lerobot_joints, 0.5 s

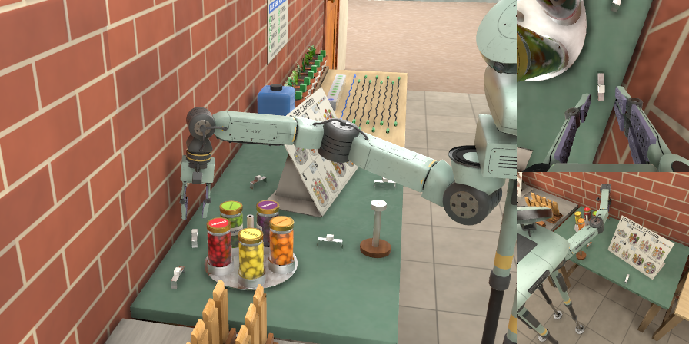R joints 25 102 -87 49 -84 93 -81, 921 13 93, 11 4 -99, 95 29 11, 40. Torso joints 617. Base. Camera 423 1407 848, 21 -89 -40, -98 -22 -1
{"j1.pos": 24.8, "j2.pos": 101.8, "j3.pos": -87.1, "j4.pos": 49.3, "j5.pos": -83.5, "j6.pos": 93.5, "j7.pos": -81.4, "grip.pos": 34, "t1.pos": 616.7, "forward.pos": 0.0, "left.pos": 0.0, "turn_left.pos": 0.0}

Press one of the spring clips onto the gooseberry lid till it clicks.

{"j1.pos": 24.6, "j2.pos": 101.6, "j3.pos": -87.3, "j4.pos": 49.4, "j5.pos": -83.8, "j6.pos": 92.9, "j7.pos": -81.1, "grip.pos": 34, "t1.pos": 616.7, "forward.pos": 0.0, "left.pos": -0.1, "turn_left.pos": 0.0}
